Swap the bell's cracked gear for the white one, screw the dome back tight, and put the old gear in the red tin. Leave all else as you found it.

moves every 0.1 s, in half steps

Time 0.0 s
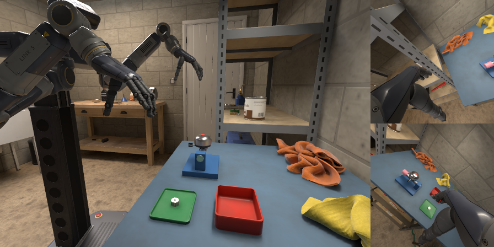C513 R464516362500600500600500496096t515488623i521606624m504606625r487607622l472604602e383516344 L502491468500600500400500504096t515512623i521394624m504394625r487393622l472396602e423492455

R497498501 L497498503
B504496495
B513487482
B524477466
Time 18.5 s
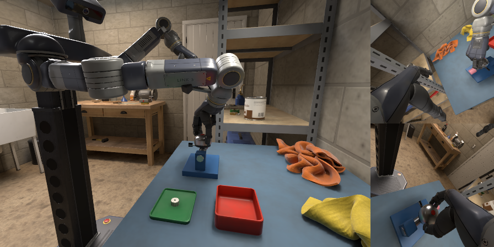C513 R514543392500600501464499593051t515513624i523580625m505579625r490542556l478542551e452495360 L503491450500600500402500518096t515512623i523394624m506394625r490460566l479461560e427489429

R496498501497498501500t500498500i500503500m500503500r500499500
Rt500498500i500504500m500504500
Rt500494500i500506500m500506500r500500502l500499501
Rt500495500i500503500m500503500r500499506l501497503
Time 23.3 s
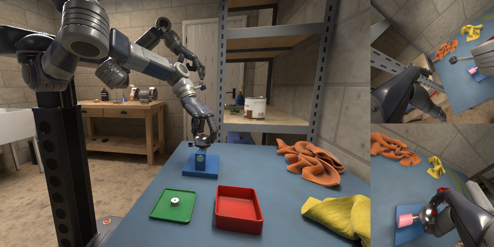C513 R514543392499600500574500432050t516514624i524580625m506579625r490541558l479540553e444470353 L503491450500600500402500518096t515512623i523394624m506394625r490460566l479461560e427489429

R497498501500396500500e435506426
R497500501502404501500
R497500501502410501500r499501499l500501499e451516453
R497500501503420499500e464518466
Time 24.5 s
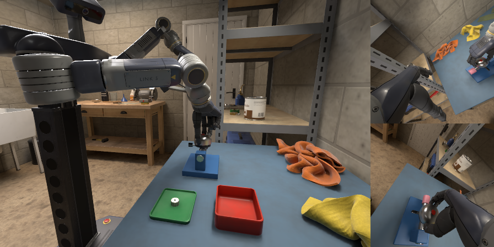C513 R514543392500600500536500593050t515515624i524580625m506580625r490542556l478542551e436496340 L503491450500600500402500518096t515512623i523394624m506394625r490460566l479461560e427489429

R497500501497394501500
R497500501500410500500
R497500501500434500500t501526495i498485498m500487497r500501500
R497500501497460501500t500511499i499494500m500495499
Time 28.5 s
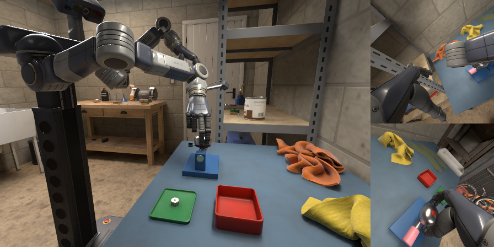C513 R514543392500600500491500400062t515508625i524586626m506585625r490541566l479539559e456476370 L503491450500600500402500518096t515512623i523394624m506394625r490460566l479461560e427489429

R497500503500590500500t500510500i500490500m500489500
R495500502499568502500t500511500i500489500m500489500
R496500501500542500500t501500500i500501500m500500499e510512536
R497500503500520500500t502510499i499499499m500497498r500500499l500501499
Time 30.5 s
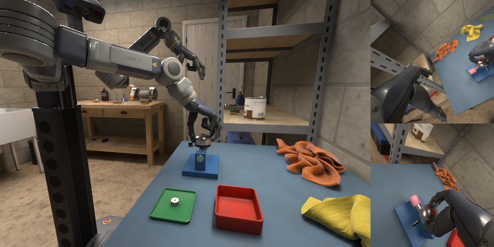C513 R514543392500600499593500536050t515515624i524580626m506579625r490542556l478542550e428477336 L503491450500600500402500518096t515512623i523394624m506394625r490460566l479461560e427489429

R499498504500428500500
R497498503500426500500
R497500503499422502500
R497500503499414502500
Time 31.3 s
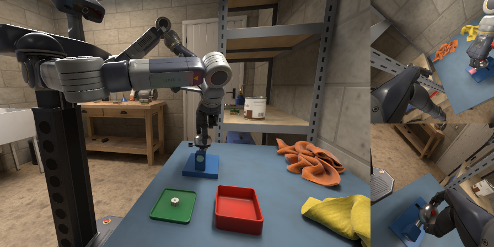C513 R514543392500600501487500599050t514514624i524580626m506579625r490543556l478542550e445496350 L503491450500600500402500518096t515512623i523394624m506394625r490460566l479461560e427488429

R497500503497436501500t502525495i499487498m500487497
R497500503497462501500t501510499i500495499m500495499
R496498501498484499500t501500500i500501500m500501500
Rt500499500i500503500m500503500
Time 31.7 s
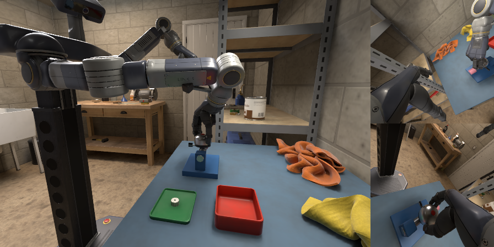C513 R514543392500600501464499593053t514512624i524580625m506580625r490543556l478542550e452494360 L503491450500600500402500518096t515512623i523394624m506394625r490460566l479461560e427489428

R496500501498498499500t500498500i500504500m500504500
R497500501t500497500i500505500m500504500
Rt501494500m500505500r500500503l500499501
R497498501498504499500t501496500i500502500m500503500r500499504l501498505
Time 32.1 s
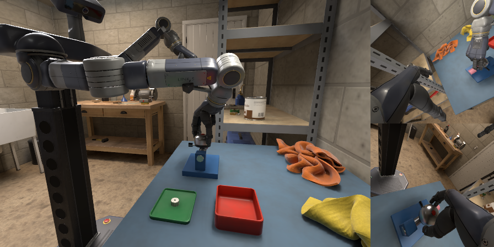C513 R514543392500600500463500593063t514508624i524586626m506585625r490543557l478541551e453494361 L503491450500600500402500518096t515512623i523394624m506394625r490460566l479461560e427488428

R497496501500518500500t501499500r501496505l500498504
R497498501500536500500r500498505l501499506e476502460
R498498499498564499500r500500504
R498498499498592499500t500501500r500501503l501500504
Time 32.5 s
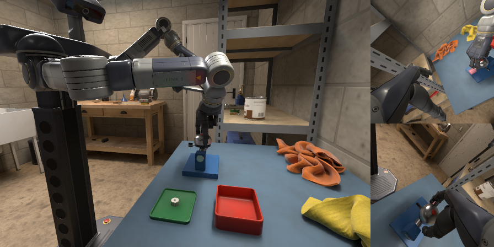C513 R514543391500600499500501600063t515507624i524586626m506586625r490541564l479539558e446495351 L503491450500600500402500518096t515512623i523394624m506394625r490460566l479461560e427489429

R497496501501602498500r500500502l500500502e420502416
R497496503503602499500r500500502
R496498505503596499500r500499501e443460452
R498498506501586498500
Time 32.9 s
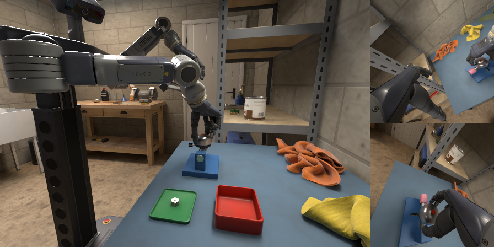C513 R514543391500600499568501574063t515508624i524586625m506586625r490540566l478539559e431491336 L503491450500600500402500518096t515512623i523394624m506394625r490460566l479461560e427489429

R499498504500580500500e477432487
R499498504501574498500
R499498502501570498500e501422515
R497498503502570501500e515444524
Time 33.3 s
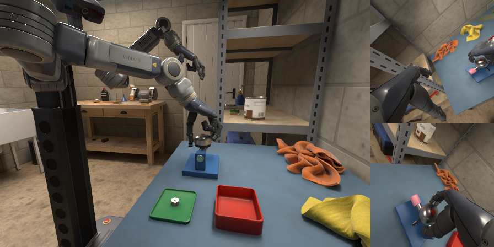C513 R514543391500600499596500527063t515508624i524586625m506586625r490540566l479539559e428475336 L503491450500600500402500518096t515512623i523394624m506394625r490460566l479461560e427489429

R499498504502576501500e528472529
R499498502500582500500
R501498503500588500500
R499498502500598500500e560488562
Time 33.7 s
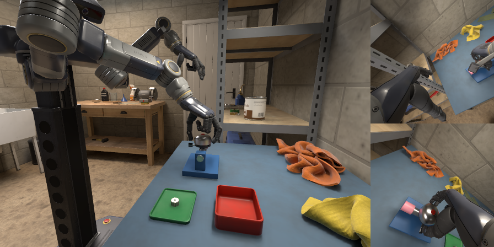C513 R514543392499600500594501465063t515508624i524586625m506586625r490540566l479539559e435470344 L503491450500600500402500518096t515512623i523394624m506394625r490460566l479461560e427489429

R499498502500606500500
R499498504498608499500e569506585
R499500504499608502500
R499498504499608502500e557526584
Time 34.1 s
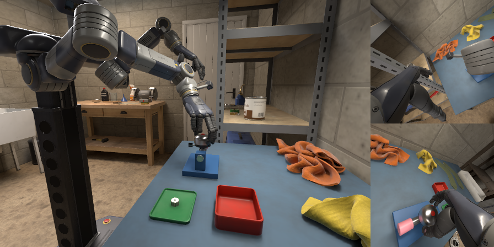C513 R514542392500600500539500408063t515508624i524586625m506586625r490540566l479539559e449471360 L503491450500600500402500518096t515512623i523394624m506394625r490460566l479461560e427489429

R495500502499608502500
R495500502500608500500e542540579
R497502503500598500500t500508500i500493500m501493500
R497500503500578500500t500512500i500488500m501488500
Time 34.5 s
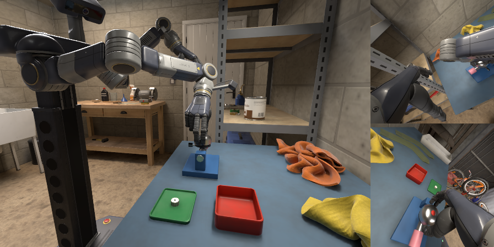C513 R514543392500600500465500406055t515512624i524582626m506582625r490540566l479539559e458478376 L503491450500600500402500518096t515512623i523394624m506394625r490460566l479461560e427489429

R496500501500554500500t500502500i500496500m500496500
R497498501500528500500t501507499i499498499m500498499
R497498501500504500500t502520497i498494499m499494498r500500498l500500498
R497498501500482500500t503531494i498487499m499488497r500500497l501500497e496490492
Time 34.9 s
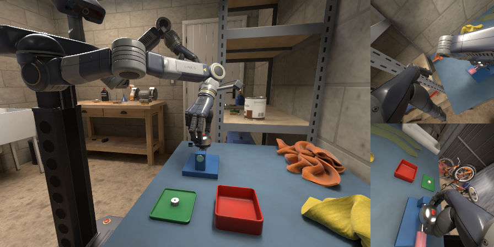C513 R514543392500600500451500413051t515514624i524580625m506580625r490540565l478539558e460482381 L503491450500600500402500518096t515512623i523394624m506394625r490460566l479461560e427489429

R498498499500454500500i498486498m500487497r500500497
R498498499500420500500t502531493i499483498m500484497r500500497l501501498e480466448
R498498499500398500500i499483497r500500497l500500498
R498498499500392500500m500485496l500500498e461460426
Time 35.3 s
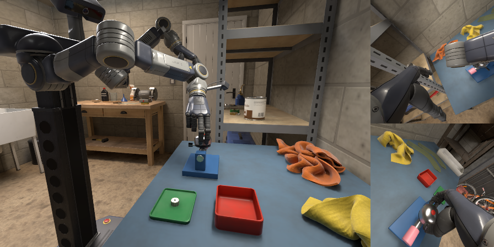C513 R514543392500600500511500401050t515514625i524579625m506579625r490540561l479540555e456475371 L503491450500600500402500518096t515512623i523394624m506394625r490460566l479461560e427489429

R498498499500392500500r500500497l500500498
R497498501500392500500e448472422
R497498501500392500500t502532492r500501497l500501498
R497498501500392500500e435492421
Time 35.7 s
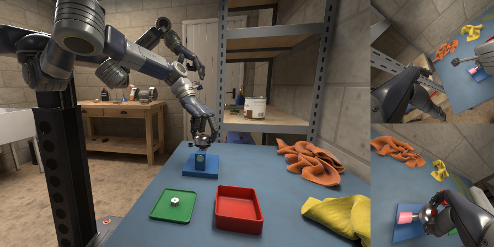C513 R514543392499600499581500441050t516514625i525579625m506579625r490540558l479540553e444469353 L503491450500600500402500518096t515512623i523394624m506394625r490460566l479461560e427489429

R497498501503398499500
R497498501503408499500t501531492r499501499l500501499e443516439
R497500503500414500500
R499498504500420500500
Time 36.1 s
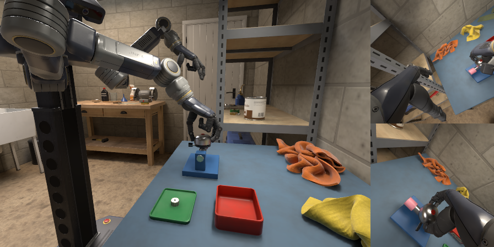C513 R514543392499600499600501506049t515516624i525580625m505580625r490541557l478542552e432471340 L503491450500600500402500518096t515512623i523394624m506394625r490460566l479461560e427489429

R499498502502428501500t500530493r500502499e474546467
R499498502503430499500
R499498502502428501500
R499498502502426501500
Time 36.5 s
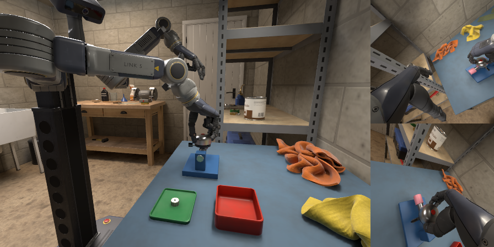C513 R514543392499600500582501557050t514515624i525580625m505580625r490543556l478542551e428483335 L503491450500600500402500518096t515512623i523394624m506394625r490460566l479461560e427489429

R499498502500424500500
R497498501498418499500
R497500501498408499500
R497500501500398500500e569514563
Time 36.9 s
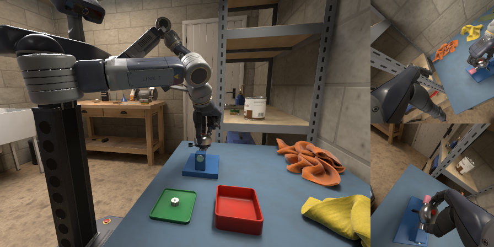C513 R514543392499600500531500595050t514515624i525580625m505580625r490543556l478542551e435496340 L503491450500600500402500518096t515512623i523394624m506394625r490460566l479461560e427489429

R497500501500394500500
R499500504500406500500
R497498503500428500500
R497496501498456499500t504530492m501485496
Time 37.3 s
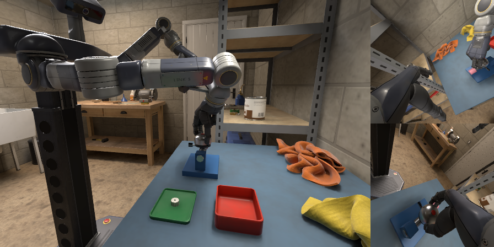C513 R514543392500600501469499595050t513515624i525579625m506580625r490543556l478542551e450495357 L503491450500600500402500518096t515512623i523394624m506394625r490460566l479461560e427489429

R497492501498482499500
R496492501
R496494501
hold
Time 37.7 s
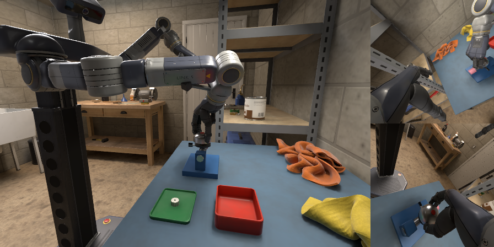C513 R514541392500600500465500594050t514515624i525580625m507580625r490543556l478542551e452494360 L503491450500600500402500518096t515512623i523394624m506394625r490460566l479461560e427489429

hold
hold
hold
R497476503 Lt500499500i500502501
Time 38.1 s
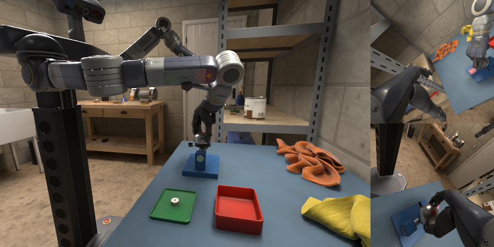C513 R514541392500600500466500594050t514515624i525580625m507580625r490543556l478542551e452494360 L503491450500600500402500518096t515512623i523394624m506394625r490460566l479461560e427489429

R497456501500502500500 Lt500492502i500507502m500504500r500500499l500500499
R504450495500512500500 Lt500497501i501504501m500503500
R513458488500528500500e495474492 Lt500490502i500504501m500503500
R523478477498548499500 Lt500477503i500509502m500510501r500499498l500499498
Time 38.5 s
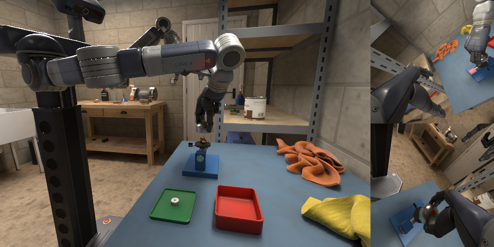C513 R517532389500600500480500598050t514515624i525580625m507580625r490543556l478542551e451489358 L503491450500600500402500518090t515504625i524400626m506397625r490460565l479461559e427489429

R531498468498564499500t504531493i497484497 Lt500496500i500504500m500505500r500500501l501500500
R538506460500576500500 Lm500504500r500500501l500500501
R544508454501586498500e462504452 Lt500507497m500504499
R546508455501592498500e462500452 Lt500501499i500501499m500504500
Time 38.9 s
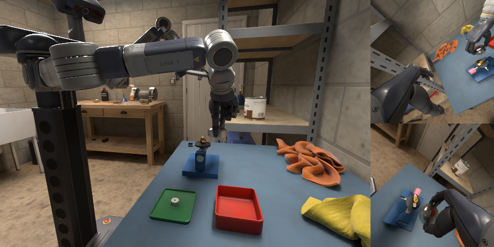C513 R526534380499600500539501592050t515515624i524580625m507579625r490543556l478542551e444490349 L503491450500600500402500518081t515500624i524404626m506405625r490460566l478461560e427489429

R546508455500592500500e468498465 Lt500497500i500503500m500505500
R543514458498590499500e475492474 Lt500497500i500503500
R540524461499590497500e476482479 Lt500495500i500504500m500505500l501500500
R533538467499590497500
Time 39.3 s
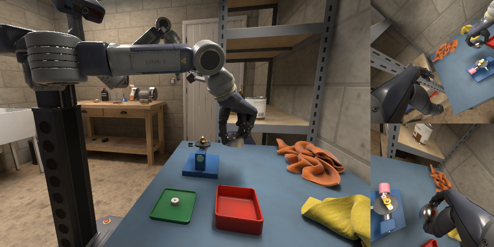C513 R535538370499600500589501546050t515515624i524580625m507579625r490543556l478542551e438487342 L503492450500600500402500518072t515496624i523409626m506410625r490460566l479461560e427489429

R527552473498588499500 Lt500495500i500503500m500505500
R516568486499578497500 Li500504500
R504584499499570497500e523484523 Lt500496500m500505500
R499584502498552499500e527498527 Lt500496500i500504500
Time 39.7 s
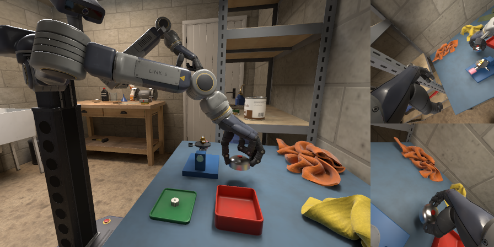C513 R538554367500600500600500491050t515515624i524580625m507579625r490543556l478542551e439483344 L503491450500600500402500518062t515492624i523413626m506416625r490460566l479461560e427489429

R499570504498532499500e525514524 Lt500496500i500504500m500505500
R497554503500516500500e514522514 Lt500496500i500504500
R497536501t503527494i498486498m500487497e508522507 Lt500496500i500504500m500505500
R497518501t501511499i499494500m500495499e508510507 Lt500496500i500504500
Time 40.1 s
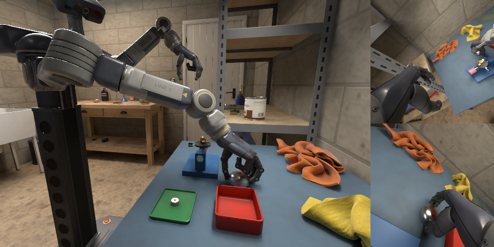C513 R538565367500600500598501481050t515514624i524580625m507579625r490543556l478542551e442487347 L503491450500600500402500518053t515487624i523418626m506421625r490460566l479461560e427489429

Rt500499500i500501500m500501500e505508504 Lt500496500i500504500
Rt500498500i500502500m500502500 Lt500499500i500501500
Rt500498500i500503500m500503500 Lt500487498i500507499m500507498r500500498l500500498
Rt500497500i500504500m500504500 Lt500497500i500502500m500502500r501500500l500500499
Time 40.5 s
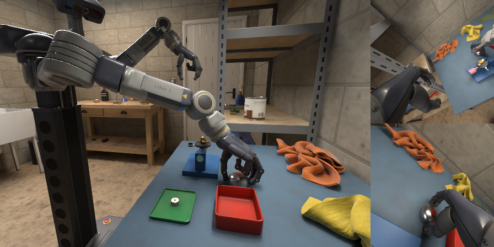C513 R538566367500600500598500481056t515511624i524583625m506582625r490543556l478542551e442487347 L503491450500600500402500518040t515479624i523423625m506426624r490460565l479461559e427489429

Rt500491500i500507500m500508500r500500503l500499501 Lt500501500m500499500r500500501l500500501
Rt500494500i499504500m500504500r500499503l501497503 Li500499500r500500501l500500501
Rt500497500m500502500r500498507l501498505
hold
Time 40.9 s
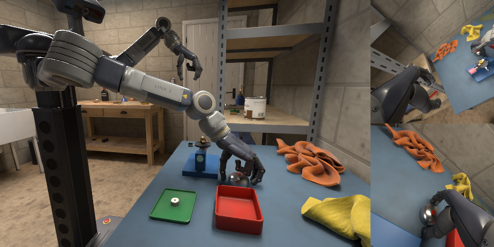C513 R538566367499600500598501481067t515505624i524587625m506587625r490541561l479539555e442487347 L503491450500600500402500518045t515483624i523423625m506423625r490460566l479461560e427489429

Rt500501500r500500504l500500502
Rr500500502l500500502
Rr500500502
Rl500500502
Rr500500502
Rr500499501l501500502 L497500501t500497500i500502500m500502500
